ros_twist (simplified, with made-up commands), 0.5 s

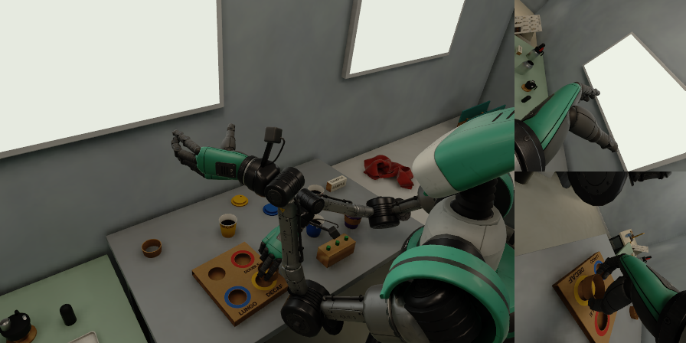R 427 95 80, 32 9 -94, -3 100 8, 50, tips 15 14 125, 24 81 126, 6 78 124, -10 42 58, -22 41 52. L 551 200 512, 78 -62 11, -62 -78 4, 96, tips 15 12 123, 21 -106 124, 4 -106 125, -13 -107 122, -28 -104 102. Base. Camera 102 719 852, 44 -72 -54, -85 -53 3

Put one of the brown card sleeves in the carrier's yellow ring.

right_twist: {linear: {x: 0.014, y: 0.004, z: -0.047}, angular: {x: 0.00, y: 0.00, z: 0.00}}
right_gripper: {position: 0.035}
right_thumb: {thumb_x: 0.000, thumb_y: 0.000, thumb_z: 0.000}
right_index: {index_x: 0.000, index_y: 0.000, index_z: 0.000}
right_middle: {middle_x: 0.000, middle_y: 0.000, middle_z: 0.000}
right_ring: {ring_x: 0.000, ring_y: 0.000, ring_z: 0.000}
right_little: {little_x: 0.000, little_y: 0.000, little_z: 0.000}
left_twist: {linear: {x: 0.000, y: 0.000, z: 0.000}, angular: {x: 0.00, y: 0.00, z: 0.00}}
left_gripper: {position: 0.096}
left_thumb: {thumb_x: 0.000, thumb_y: 0.000, thumb_z: 0.000}
left_index: {index_x: 0.000, index_y: 0.000, index_z: 0.000}
left_middle: {middle_x: 0.000, middle_y: 0.000, middle_z: 0.000}
left_ring: {ring_x: 0.000, ring_y: 0.000, ring_z: 0.000}
left_little: {little_x: 0.000, little_y: 0.000, little_z: 0.000}
cmd_vel: {linear: {x: 0.000, y: 0.000}, angular: {z: 0.000}}
